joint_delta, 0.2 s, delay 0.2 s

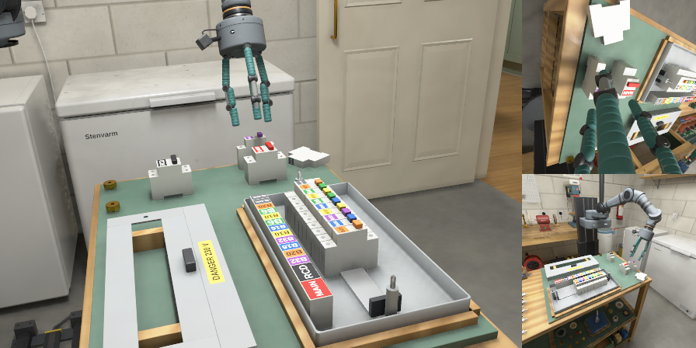R joints -15 -2 60 67 -48 75 -49, 665 54 124, 0 -42 -91, 86 -46 21, 66. Torso joints 873. Base. Camera 438 -927 428, 22 89 -40, 97 -25 -5

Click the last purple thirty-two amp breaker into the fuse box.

R506502513509504472513500 B500500500
